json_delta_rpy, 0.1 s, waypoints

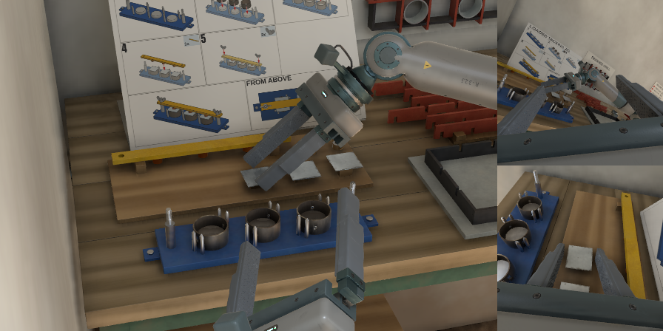R 743 12 37, 27 72 -63, 94 -35 0, 57. L 436 194 190, 72 -67 14, -58 -50 64, 128. Base. Camera -111 658 740, 68 -49 -54, -60 -80 -1

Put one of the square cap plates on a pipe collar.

{"right": {"position": {"x": 0.1, "y": -0.1, "z": 0.0}, "rotation": {"roll": 0.0, "pitch": 0.0, "yaw": 0.5}, "grip": 0.33}, "left": {"position": {"x": -0.3, "y": 0.7, "z": 0.0}, "rotation": {"roll": 0.4, "pitch": -0.2, "yaw": -0.1}}, "base": {"forward": -0.2, "left": 0.0, "turn_left": 0.0}}
